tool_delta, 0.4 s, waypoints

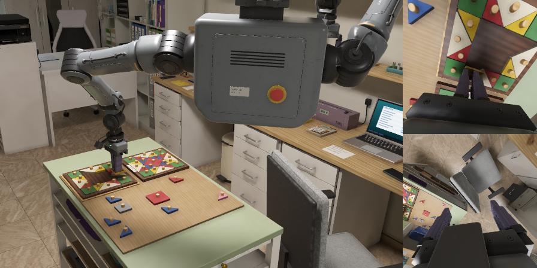R 459 335 1579, 0 100 0, 99 0 -17, 94. L -326 802 1536, 0 100 0, -69 0 72, 11. Base. Camera 866, 1 39 92, 100 -2 0

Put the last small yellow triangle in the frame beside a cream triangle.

R500500500 L501502514500500497489 B500500500
